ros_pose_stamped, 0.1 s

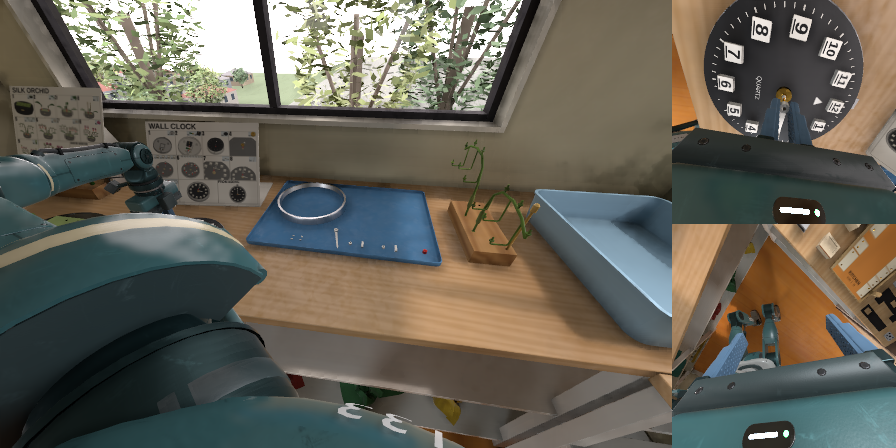R 349 -312 404, 0 0 -100, 0 -100 0, 110. L 119 742 82, 0 0 -100, 83 56 0, 13. Base. Head 45 38. Camera 90 61 490, 56 56 -62, 71 -71 0
right_pose: {position: {x: 0.3493, y: -0.3121, z: 0.4039}, orientation: {x: -1.000, y: 0.000, z: 0.000, w: 0.001}}
right_gripper: {position: 0.1100}
left_pose: {position: {x: 0.1194, y: 0.7419, z: 0.0815}, orientation: {x: -0.471, y: -0.882, z: 0.002, w: 0.001}}
left_gripper: {position: 0.0127}
base: {forward: 0.0000, left: 0.0000, turn_left: 0.000}
head: {pan: 0.786, tilt: 0.664}

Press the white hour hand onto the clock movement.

left_pose: {position: {x: 0.1195, y: 0.7420, z: 0.0818}, orientation: {x: -0.474, y: -0.880, z: 0.003, w: -0.004}}
left_gripper: {position: 0.0004}
base: {forward: 0.0000, left: 0.0002, turn_left: 0.000}
